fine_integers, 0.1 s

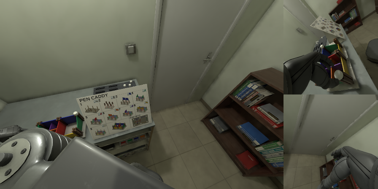R 525 -264 568, 0 0 -100, 100 0 0, 81, tips 13 -10 103, 18 89 104, 3 90 105, -11 90 102, -24 88 86. L 23 665 147, 2 -1 -100, -88 47 -2, 35, tips 13 -15 105, 21 -63 106, 5 -62 105, -8 -35 49, -18 -34 45. Base. Head 23 49. Camera 123 32 680, 61 26 -75, 39 -92 0
52462,-26385,56762,-22214,-22210,31,8060,1255,-1036,10329,1774,8900,10427,331,8962,10528,-1054,8991,10218,-2358,8787,8574,2284,66460,14701,-16177,26786,-327,3492,1258,-1520,10462,2067,-6315,10576,529,-6229,10546,-821,-3505,4888,-1831,-3418,4483,0,0,0,3996,8504

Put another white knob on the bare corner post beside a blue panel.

52463,-26435,56756,-22211,-22209,16,8060,1252,-1034,10330,1776,8898,10428,330,8961,10529,-1056,8989,10218,-2359,8786,8575,2284,66431,15557,-16177,26780,-350,3605,1263,-1468,10460,1971,-6376,10574,525,-6372,10542,-822,-3454,5294,-1818,-3280,4802,7,17,0,3998,8504
